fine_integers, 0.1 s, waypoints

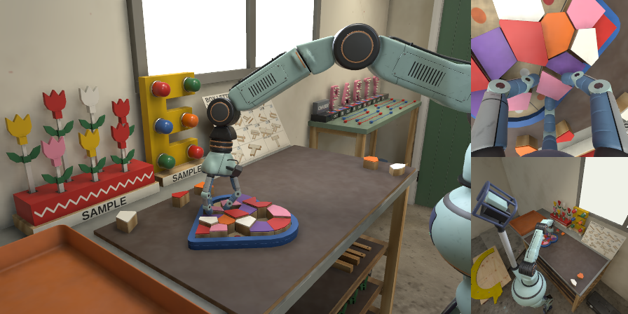R 542 387 54, -3 21 -98, 76 64 11, 39, tips 0 -25 146, 25 15 146, -24 14 147. Base. Camera -68 1036 481, 61 -73 -31, -77 -64 -2
54235,38713,5448,-12503,-27369,-2713,3873,0,-2544,14614,2461,1476,14646,-2397,1439,14668,0,0,0

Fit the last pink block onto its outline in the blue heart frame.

54254,38701,5413,-12616,-27336,-2736,2340,0,-2394,14564,2012,1328,14546,-1996,1289,14568,-1,20,0
